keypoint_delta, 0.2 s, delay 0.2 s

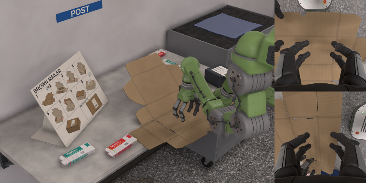R 357 1096 1648, -26 91 33, 57 42 -70, 56, tips 18 -36 147, 18 36 147, -18 35 147, -18 -36 146. L 227 1083 1610, -1 100 0, -77 0 -64, 59, tips 19 38 147, 18 -38 146, -18 -37 146, -18 38 146. Base. Camera 1161, 0 51 86, 100 0 0

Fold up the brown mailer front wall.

R498501502498498503503502496i500501500m500500500r500500500 L498501502497500497503500503t500500500i500500500m500500500r500500500 B453519484
